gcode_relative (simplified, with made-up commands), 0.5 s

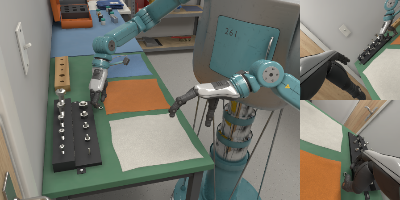R 398 -386 839, 0 0 -100, 90 43 0, 12, tips 17 28 107, 17 66 108, 6 43 74. L 407 10 982, 32 -27 -91, -69 59 -42, 96, tips 15 12 123, 21 -106 124, 4 -106 125. Base. Camera 971 323 1430, -66 -54 -53, -65 76 4

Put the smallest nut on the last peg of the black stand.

T1 G91 G1 X-0.5 Y-0.1 Z-4.3 A0.0 B0.0 C0.0 S11.4
